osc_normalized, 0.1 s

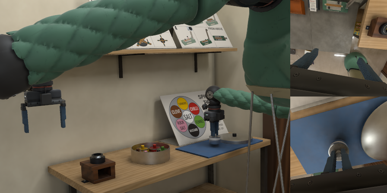R 811 -351 894, 0 0 -100, 13 -99 0, 15. L 630 563 1084, 0 0 -100, 0 -100 0, 110. Base. Camera -499 846 1295, 85 -51 -11, -52 -86 -4

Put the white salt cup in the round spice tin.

[0.001, 0.023, 0.116, 0.000, 0.000, 0.000, 1.00, 0.000, 0.000, 0.000, 0.000, 0.000, 0.000, -1.00, 0.000, 0.000, 0.000]
